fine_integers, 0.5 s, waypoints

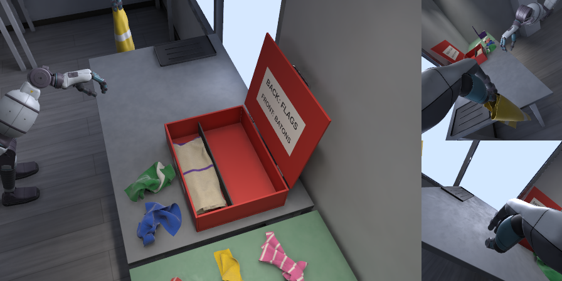R 667 -295 115, 43 0 -90, 90 1 43, 24, tips 21 36 153, 30 80 155, 6 80 155. L 849 122 250, -1 -14 -99, 0 99 -14, 0, tips 20 -50 154, 31 -64 155, 6 -61 155. Base. Camera 756 -1591 1254, 20 59 -78, 95 -32 0
66652,-29523,11462,19681,19839,4449,2409,2128,3558,15327,2963,7992,15476,582,8022,15455,84888,12194,25004,-31,-31274,2124,0,2014,-5001,15439,3052,-6436,15547,576,-6145,15470,0,0,0

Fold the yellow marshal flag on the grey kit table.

66648,-29525,11456,19681,19838,4446,2370,2152,3623,15327,2960,7996,15474,585,8006,15453,84890,12198,25010,-30,-31273,2123,0,2211,-6388,15026,2938,-5413,15194,625,-5728,15255,9,5,-1
